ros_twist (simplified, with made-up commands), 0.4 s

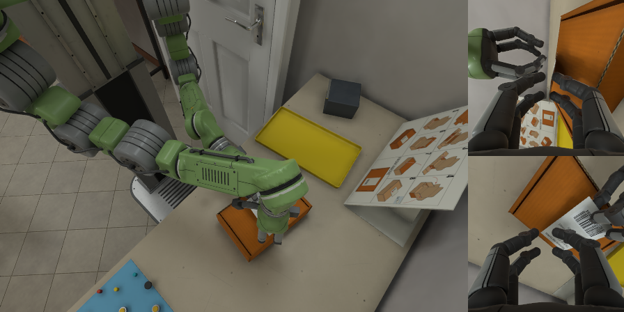R 624 -4 930, 3 -1 -100, -57 82 -3, 19, tips 19 -18 147, 18 17 146, -18 18 147, -18 -18 146. L 543 43 930, 96 -11 -27, -27 -1 -96, 9, tips 18 16 146, 18 -9 146, -18 -9 146, -18 14 146. Base. Camera 688 -170 1578, -36 34 -87, 73 68 -4

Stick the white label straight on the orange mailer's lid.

right_twist: {linear: {x: -0.010, y: 0.060, z: -0.072}, angular: {x: 0.00, y: 0.00, z: 0.00}}
right_gripper: {position: 0.019}
right_thumb: {thumb_x: 0.000, thumb_y: 0.000, thumb_z: 0.000}
right_index: {index_x: 0.000, index_y: 0.000, index_z: 0.000}
right_middle: {middle_x: 0.000, middle_y: 0.000, middle_z: 0.000}
right_ring: {ring_x: 0.000, ring_y: 0.000, ring_z: 0.000}
left_twist: {linear: {x: 0.003, y: -0.001, z: -0.034}, angular: {x: 0.03, y: 0.09, z: 0.00}}
left_gripper: {position: 0.009}
left_thumb: {thumb_x: 0.000, thumb_y: 0.000, thumb_z: 0.000}
left_index: {index_x: 0.000, index_y: 0.000, index_z: 0.000}
left_middle: {middle_x: 0.000, middle_y: 0.000, middle_z: 0.000}
left_ring: {ring_x: 0.000, ring_y: 0.000, ring_z: 0.000}
cmd_vel: {linear: {x: 0.000, y: 0.000}, angular: {z: 0.000}}
